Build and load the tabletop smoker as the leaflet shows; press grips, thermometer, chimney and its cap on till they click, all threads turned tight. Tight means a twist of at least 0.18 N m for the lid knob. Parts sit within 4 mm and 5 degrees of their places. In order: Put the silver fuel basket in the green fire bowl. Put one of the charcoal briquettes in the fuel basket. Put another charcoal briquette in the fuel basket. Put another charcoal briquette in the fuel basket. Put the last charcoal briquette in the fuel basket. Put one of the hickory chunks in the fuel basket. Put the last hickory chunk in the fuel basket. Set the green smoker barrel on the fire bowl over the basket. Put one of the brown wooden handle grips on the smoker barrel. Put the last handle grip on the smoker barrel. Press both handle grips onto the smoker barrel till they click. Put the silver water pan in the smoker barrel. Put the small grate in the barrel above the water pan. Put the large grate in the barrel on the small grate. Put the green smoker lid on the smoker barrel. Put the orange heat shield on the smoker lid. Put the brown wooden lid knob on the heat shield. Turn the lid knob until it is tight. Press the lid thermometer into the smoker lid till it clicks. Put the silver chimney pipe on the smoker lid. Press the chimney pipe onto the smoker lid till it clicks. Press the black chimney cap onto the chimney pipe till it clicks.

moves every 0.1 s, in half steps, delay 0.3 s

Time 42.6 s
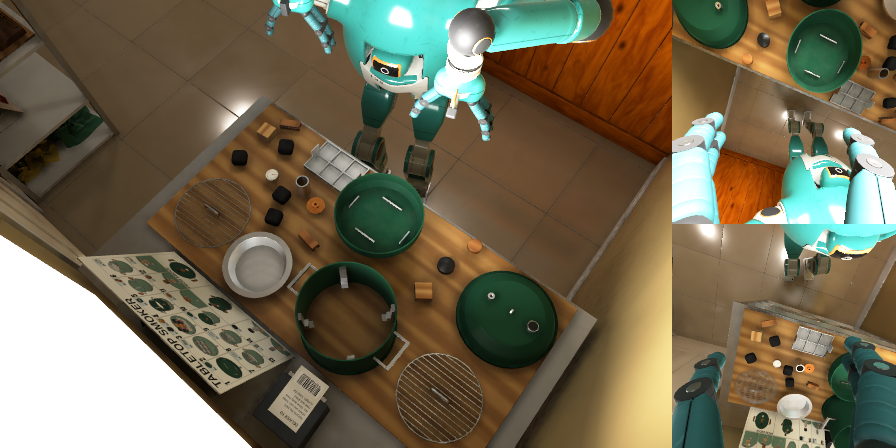C566 R466723467501600500594499466126t500425646i512574647m488574647e414693512 L544720404500600500406500534126t500575645i512426647m488426647e606689438

hold
R500502500 L500502500
Re498492504 L500504500e502492501
R498502499e497484507 L501504498e506484502
R500502500e497476512 Le507476505
R501506498e498470514 Le506470507
Re501464518 L498504499e505464509
Re503460519 Le504462511
Re505460519 L500504500e503462512
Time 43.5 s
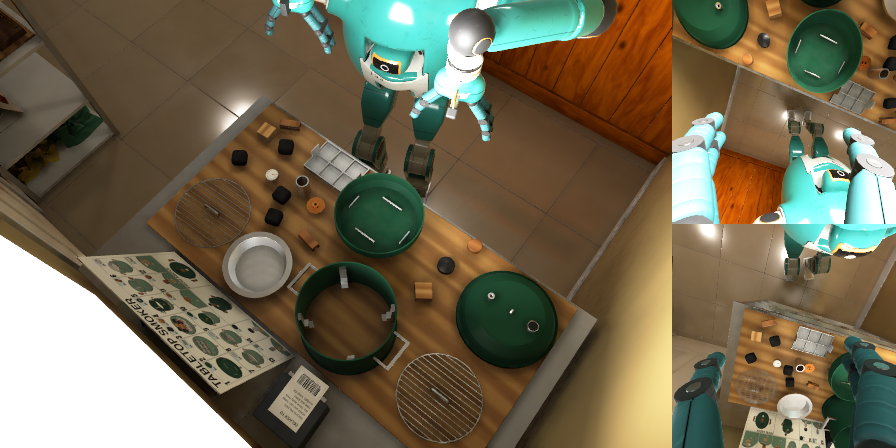C566 R466723467500600500594499466126t500425646i512574647m488574647e413690514 L545720404500600500406500534126t500575645i512426647m488426647e607686438

R498502499e507460520 Le500462515
R499500502e507466518 L500500500e498466514
Re508472517 L502500501e499474513
R500498500 L500498500e498482510
Le499492506
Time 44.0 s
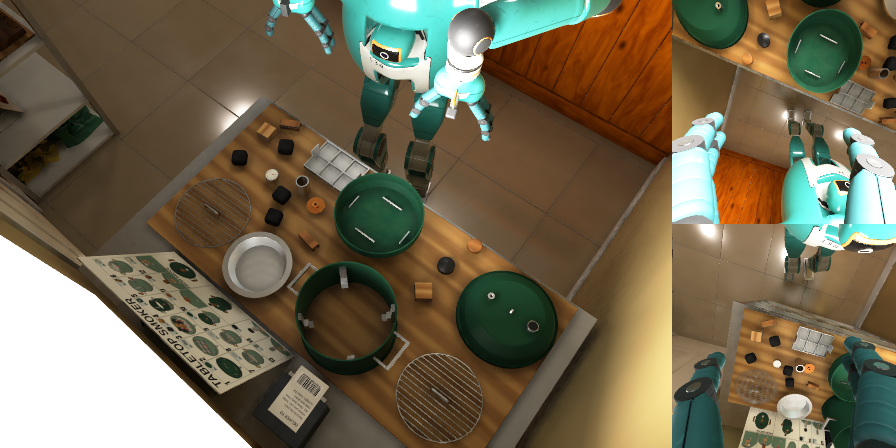C566 R466723467500600500594500466126t500425646i512574647m488574647e415679519 L544720404500600500406500534126t500575645i512426647m488426647e608676442

L500498500
hold
hold
R501498503
hold
